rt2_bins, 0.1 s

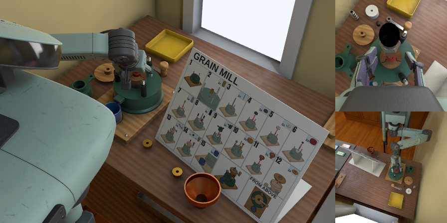R 677 64 121, 52 17 -84, 31 -95 0, 71. Base. Camera -173 -460 1004, 61 30 -73, 44 -90 -1

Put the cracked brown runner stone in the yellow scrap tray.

0 128 128 128 128 128 128 153 128 128 128
